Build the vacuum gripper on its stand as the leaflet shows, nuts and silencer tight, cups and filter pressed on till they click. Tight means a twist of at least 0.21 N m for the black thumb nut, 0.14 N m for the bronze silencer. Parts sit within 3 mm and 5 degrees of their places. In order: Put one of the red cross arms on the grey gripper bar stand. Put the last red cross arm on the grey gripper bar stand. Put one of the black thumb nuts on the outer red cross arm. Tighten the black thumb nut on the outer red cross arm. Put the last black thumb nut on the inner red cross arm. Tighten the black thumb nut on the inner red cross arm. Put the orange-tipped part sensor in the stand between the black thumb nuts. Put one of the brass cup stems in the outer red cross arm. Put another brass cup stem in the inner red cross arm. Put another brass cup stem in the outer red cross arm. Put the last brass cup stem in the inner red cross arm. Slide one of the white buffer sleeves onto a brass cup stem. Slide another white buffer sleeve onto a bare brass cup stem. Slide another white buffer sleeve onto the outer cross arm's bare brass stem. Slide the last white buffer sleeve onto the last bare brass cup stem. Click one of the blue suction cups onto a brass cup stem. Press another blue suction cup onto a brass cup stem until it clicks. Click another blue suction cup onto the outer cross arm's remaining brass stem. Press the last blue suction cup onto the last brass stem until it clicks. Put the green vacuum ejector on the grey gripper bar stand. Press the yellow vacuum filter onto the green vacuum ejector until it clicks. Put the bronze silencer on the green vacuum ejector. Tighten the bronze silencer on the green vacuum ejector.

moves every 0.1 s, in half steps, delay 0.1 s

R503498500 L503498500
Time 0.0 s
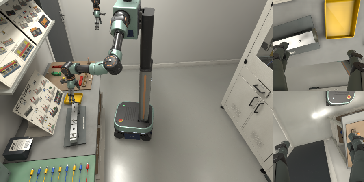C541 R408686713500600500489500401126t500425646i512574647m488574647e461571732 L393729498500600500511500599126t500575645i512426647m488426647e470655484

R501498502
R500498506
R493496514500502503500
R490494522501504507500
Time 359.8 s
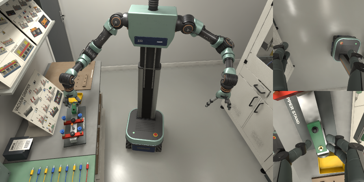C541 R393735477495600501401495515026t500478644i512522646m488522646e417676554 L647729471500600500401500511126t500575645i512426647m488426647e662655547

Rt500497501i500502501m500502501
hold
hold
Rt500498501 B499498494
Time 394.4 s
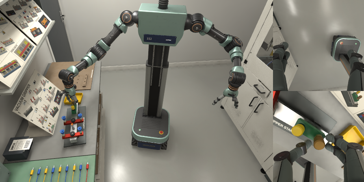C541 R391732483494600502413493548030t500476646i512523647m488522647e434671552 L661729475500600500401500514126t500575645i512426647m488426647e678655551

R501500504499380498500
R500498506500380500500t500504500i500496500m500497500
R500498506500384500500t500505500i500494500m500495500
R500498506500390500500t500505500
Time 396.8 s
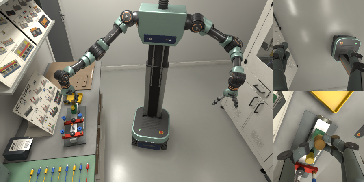C541 R390732483506600504587493550015t500483645i512516646m488516646e433667546 L661729475500600500401500514126t500575645i512426647m488426647e678654551

R500498506501614502500
R500498506500610500500
R501498507500612500500
R502498506500612500500
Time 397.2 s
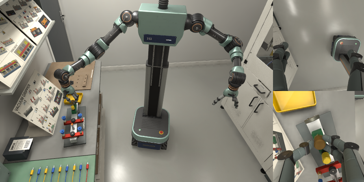C541 R390733483507600499595493469015t500484645i512517646m488516646e431668550 L661729475500600500401500514126t500575645i512426647m488426647e678654551

R502498506500610500500
R502498506500608500500
R503498503500606500500
R503498503500606500500
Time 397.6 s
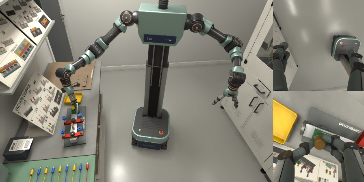C541 R391733484503600494535494406015t500484645i512517646m488516646e431669555 L661729475500600500401500514126t500575645i512426647m488426647e678655551

R503498503500604500500t500508497i500493498m500494498
R503496503499568498500t500503499i500497499m500498499
R501496502499526498500t500499500i500501500m500501500
R500496503t500498500i500502500m500502500
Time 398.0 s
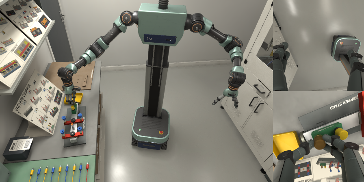C541 R391732484500600493485493401017t500483645i512517647m488517646e430670557 L661729475500600500401500514126t500575645i512426647m488426647e678655551

Rt500497500i500503500m500503500
R501496502500500500500t500496500i500504500m500504500
Rt500496500i500504500m500504500
Rt500496500
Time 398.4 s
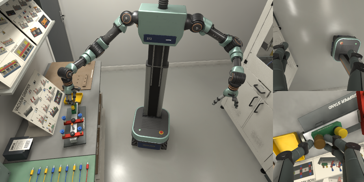C541 R391732484500600493485493401025t500479645i512521647m488521646e430670557 L661729475500600500401500514126t500575645i512426647m488426647e678655551

R500498503500488500500m500502500
R500498503500448500500
R497498503500412500500m500501500
R498500501500396500500
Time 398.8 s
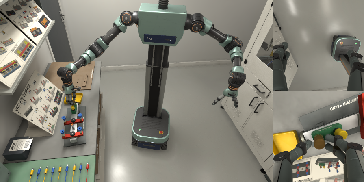C541 R391732484502600494510494401029t500476645i512523647m488522646e430669556 L661729475500600500401500514126t500575645i512426647m488426647e678655551

R498498501498392501500
R498498501498392501500
R497498500500394500500
R500500500500394500500
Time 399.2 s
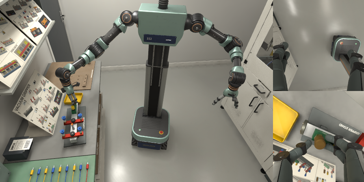C541 R390732484506600497583493444029t500476645i512523647m488523647e431668552 L661729475500600500401500514126t500575645i512426647m488426647e678655551

R500498497500390500500
R502498499500386500500
R502498499500388500500
R500498500500388500500
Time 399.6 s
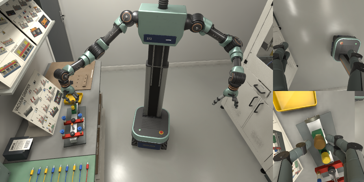C541 R391732483507600502599493512029t500476645i512523647m488523647e432667547 L661729475500600500401500514126t500575645i512426647m488426647e678655551

R503498500500388500500
R504500502500390500500
R503500500499388498500
R501498502499386498500
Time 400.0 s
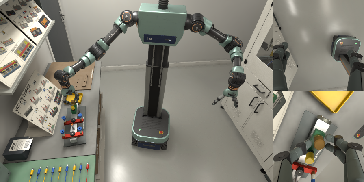C541 R391733483503600507549493587029t500476645i512523647m488523647e434667545 L661729475500600500401500514126t500575645i512426647m488426647e678655551

R503498503498388501500
R504498502498388501500
R503498503500388500500
R503498503500386500500
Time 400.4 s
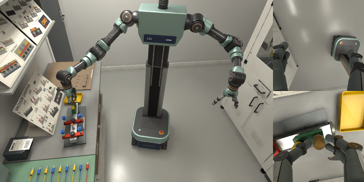C541 R391732483497600506470493595029t500476645i512523647m488523647e435669547 L661729475500600500401500514126t500575645i512426647m488426647e678655551

R503500503499388498500
R502500506499388498500
R500498506500390500500t500503500i500496500m500497500
R501498504500388500500t500504500i500494500m500495500
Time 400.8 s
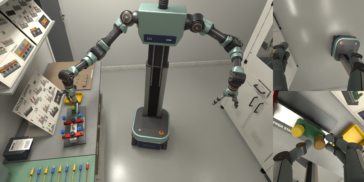C541 R392733483494600503414493551029t500476645i512523647m488523647e434671552 L661729475500600500401500514126t500575645i512426647m488426647e678655551

R501498504499394498500t500504500
R501500504499428498500t500504500i500494500m500495500
R500498503500478500500t500504500m500496500
R501498502500536500500t500501500i500498499m500499500
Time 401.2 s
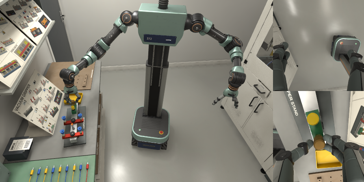C541 R392733483494600499400494493019t500481645i512517647m488517647e433672554 L661729475500600500401500514126t500575645i512426647m488426647e678655551

R500498500500580500500t500504498i500496498m500497499
R500498500500602500500t500506497i500494497m500495498
R500498500500606500500t500508497
R500498500500606500500m500494498
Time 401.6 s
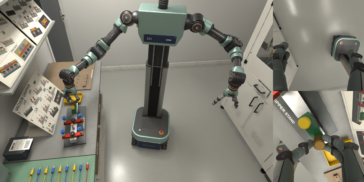C541 R392733483494600502412494548017t500482645i512516646m488517646e434671551 L661729475500600500401500514126t500575645i512426647m488426647e678655551

R498498501500606500500t500508498i500494499
R498498501500606500500m500493498
R498498501501604502500t500507498i500495499m500494498
R497498503501604502500
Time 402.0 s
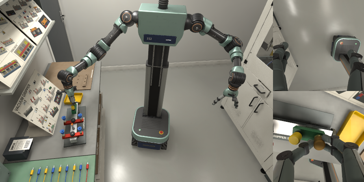C541 R391733483498600506472494596016t500482645i512515647m488516646e435669547 L661729475500600500401500514126t500575645i512426647m488426647e678654551

R497498503500606500500
R497498503500606500500
R497498503500600500500i500494498
R498498504500568500500i500495498
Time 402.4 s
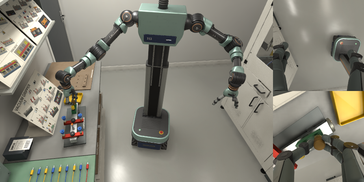C541 R391733483503600506547493588016t500482645i512515647m488516646e434667545 L661729475500600500401500514126t500575645i512426647m488426647e678655551

R500498503500526500500
hold
hold
R500498503500512500500t500508497i500493498m500493498
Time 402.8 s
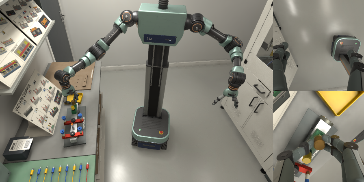C541 R391733483504600506564493577016t500482645i512515646m488516646e434667545 L661729475500600500401500514126t500575645i512426647m488426647e678655551

R500498503500526500500t500514494i500489496m500488496
R500498503500532500500t500517493i500487495m500486495
R500498503500532500500i500486495
R500498503500532500500t500517493
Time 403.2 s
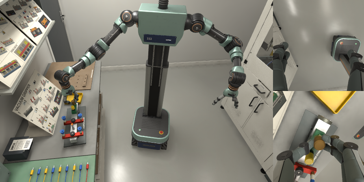C541 R391733483505600505577493564015t500483645i512515646m488516646e433667545 L661729475500600500401500514126t500575645i512426647m488426647e678655551

R498498504500532500500m500486494
R500498503500532500500
R500498503500532500500
R500498503500532500500
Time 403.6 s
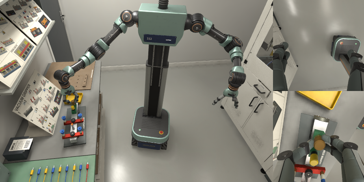C541 R390733483506600504590493544015t500483645i512515646m488516646e433667546 L661729475500600500401500514126t500575645i512426647m488426647e678655551

R500498503500530500500
R500498503500532500500
R500498503500532500500
R500498503500532500500
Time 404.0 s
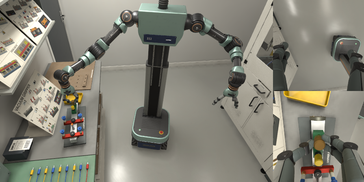C541 R390733483507600502598493519015t500483645i512515646m488516646e433667546 L661729475500600500401500514126t500575645i512426647m488426647e678655551

R500498503498530501500
R500498503498532501500
R498498504500532500500
R500498506500532500500
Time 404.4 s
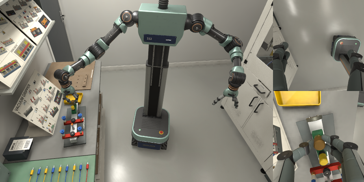C541 R390733483507600500600493498015t500483645i512515646m488516646e432667548 L661729475500600500401500514126t500575645i512426647m488426647e678655551

R501498504500532500500
R501498504500532500500
R500498503500532500500
R500498503500530500500
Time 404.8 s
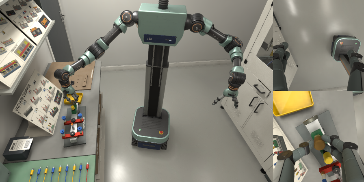C541 R390733484507600499596493472015t500483645i512515646m488516646e432668550 L661729475500600500401500514126t500575645i512426647m488426647e678655551

R501498504500530500500
R501498504500532500500
R500498503500532500500
R500496503500532500500
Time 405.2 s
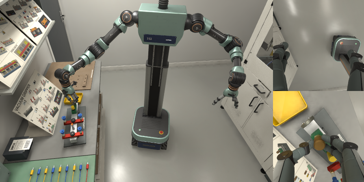C541 R391733484506600498588493453015t500483645i512515646m488516646e431668551 L661729475500600500401500514126t500575645i512426647m488426647e678655551

R501496504500532500500
R501498504500532500500
R498498504500532500500
R498498504500532500500t500518492m500485494
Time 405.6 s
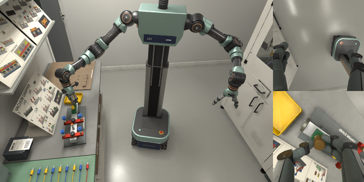C541 R391733484506600497575493434015t500483645i512515646m488516646e431668552 L661729475500600500401500514126t500575645i512426647m488426647e678655551

R501498504500532500500t500520491i500484494m500482493
R501498504500532500500t500523489i500482493m500480492
R500498503500530500500t500524488i500481492m500479491
R500498503500524500500
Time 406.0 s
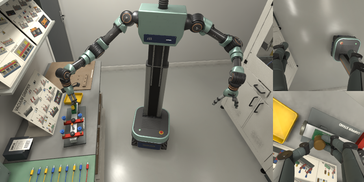C541 R391733484505600495557493418014t500484645i512514646m488516646e431669554 L661729475500600500401500514126t500575645i512426647m488426647e678655551

R500496503498516501500
R500496503498512501500
R500498503500498500500
hold
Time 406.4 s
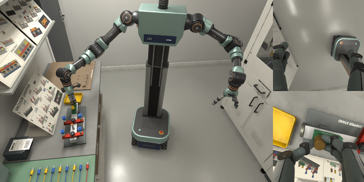C541 R391733484504600494549493413014t500484645i512514646m488516646e431669555 L661729475500600500401500514126t500575645i512426647m488426647e678655551

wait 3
Rt500518492i500486495m500485494
Rt500506497i500495498m500495498
Rt500499500i500501500m500501500
Rt500498500i500502500m500502500
Rt500497500i500503500m500503500
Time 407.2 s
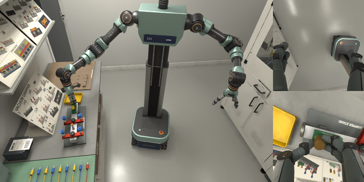C541 R391733484504600495551493414018t500482645i512517647m488518646e431669554 L661729475500600500401500514126t500575645i512426647m488426647e678655551

Rt500496500i500504500m500504500
Rt500494501i500508500m500506500
Ri500508500
Rm500503500
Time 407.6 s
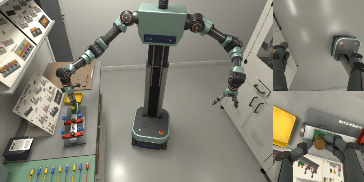C541 R391733484504600495551493414029t500477645i512523647m488523647e431669554 L661729475500600500401500514126t500575645i512426647m488426647e678655551

Rt500498500i500501500
R501494502
R501468502
R507442502t500496500i500503500m500504500
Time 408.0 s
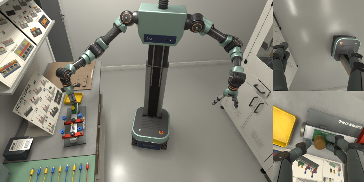C541 R391731484504600495551493414032t500475645i512525647m488524647e430668555 L661729475500600500401500514126t500575645i512426647m488426647e678655551

R538434507t500487500i500512500m500512500
R572442510t500485500i500514500m500514500
R581460512
R572478510
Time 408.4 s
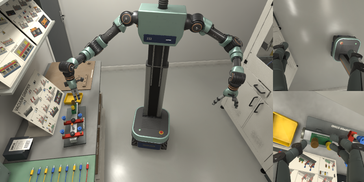C541 R404718486504600495551494414059t500461646i512537647m488537647e427668563 L661729475500600500401500514126t500575645i512426647m488426647e678655551

R545490506t500498500m500503500
hold
R500500503
hold
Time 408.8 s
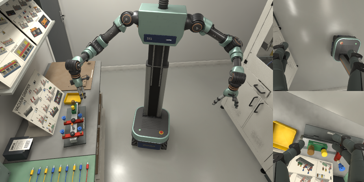C541 R408718486504600495551493414061t500460646i512538647m488539647e428669565 L661729475500600500401500514126t500575645i512426647m488426647e678655551

hold
hold
hold
hold
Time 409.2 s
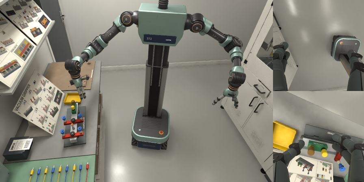C541 R408718486504600495551493414061t500460646i512538647m488539647e428669565 L661729475500600500401500514126t500575645i512426647m488426647e678655551

hold
hold
hold
hold
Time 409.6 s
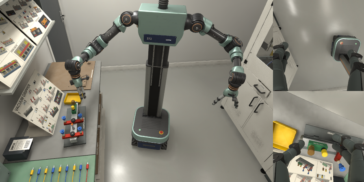C541 R408718486504600495551493414061t500460646i512538647m488539647e428669565 L661729475500600500401500514126t500575645i512426647m488426647e678655551

hold
hold
hold
hold
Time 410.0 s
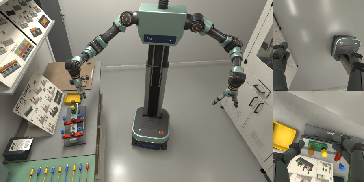C541 R408718486504600495551493414061t500460646i512538647m488539647e428669565 L661729475500600500401500514126t500575645i512426647m488426647e678655551

done
